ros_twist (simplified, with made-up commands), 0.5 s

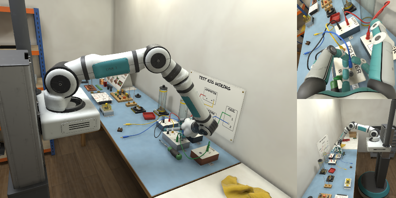R 662 1 90, 9 85 -52, 19 -53 -83, 5, tips 0 -2 132, 89 -29 145, 13 15 130, -7 5 131, -89 -29 145. Base. Camera -39 -802 665, 47 80 -36, 87 -48 7

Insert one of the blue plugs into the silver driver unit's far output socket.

twist: {linear: {x: -0.007, y: -0.018, z: -0.019}, angular: {x: 0.02, y: 0.11, z: -0.06}}
gripper: {position: 0.000}
thumb: {thumb_x: 0.000, thumb_y: 0.000, thumb_z: 0.000}
index: {index_x: 0.000, index_y: 0.000, index_z: 0.000}
middle: {middle_x: 0.000, middle_y: 0.000, middle_z: 0.000}
ring: {ring_x: 0.000, ring_y: 0.000, ring_z: 0.000}
little: {little_x: 0.000, little_y: 0.000, little_z: 0.000}
cmd_vel: {linear: {x: 0.000, y: 0.000}, angular: {z: 0.000}}
